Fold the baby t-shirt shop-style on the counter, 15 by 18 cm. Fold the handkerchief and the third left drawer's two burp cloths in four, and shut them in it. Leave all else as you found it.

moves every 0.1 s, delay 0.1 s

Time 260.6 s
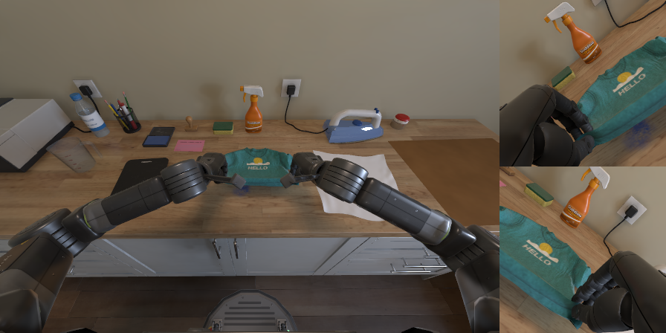C548 R532615341492598520489479597000t513541625i520553626m503552626r487547622l472549609e608595277 L476614340508598520489521403000t517457622i521443625m504444624r488447622l472446609e396597288 E500548

R499519476494501497500 L500518477494500503500
R500519477494500497500 L501519477494500503500
R499518478494500497500 L500519477493500503500
R500517479494500497500e500503496 L500517478493500503500
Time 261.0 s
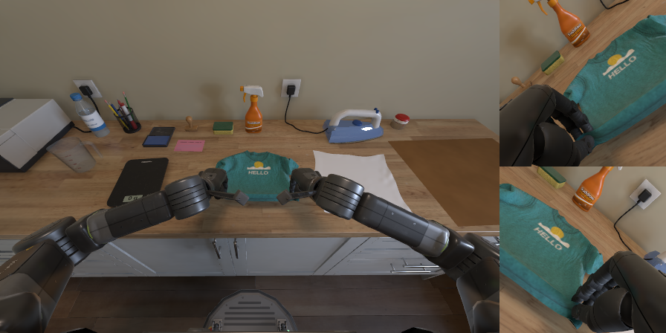C548 R532623330496599511490489599000t513541625i520553626m503552626r487547622l472549609e608599273 L475623330503599511489511401000t517457622i521443625m504444624r488447622l472446609e397601284 E500548

R499515481494500497500e500502497 L500515481494500502500
R499512485495500498500e500502498 L500512485496500502500
R499509489496500499500 L500508490497500502500
R499505494498500499500 L500504494498500501500
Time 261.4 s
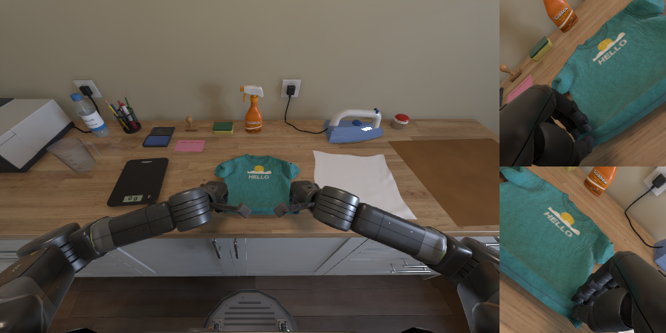C548 R532629324499600504490496599000t513541625i520553626m503552626r487547622l472549609e608600272 L476629324500600504489504401000t517457622i521443625m504444624r488447622l472446609e397603283 E500548

R500501497
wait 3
R500499500
hold
L499500501
hold
